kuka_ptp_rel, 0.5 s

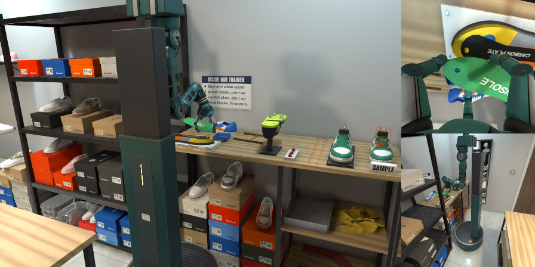R joints -4 -3 116 -38 -112 -76, 388 -37 101, 25 4 -97, 33 94 12, 94, tips 0 -54 153, 48 28 153, -49 28 153. Torso joints 831. Base. Camera -1141 -853 559, 84 47 -27, 48 -87 -3

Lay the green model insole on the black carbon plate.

PTP_REL {A1 -5.45, A2 0.38, A3 -5.13, A4 -3.62, A5 3.16, A6 -17.39}
GRIP(78.7)
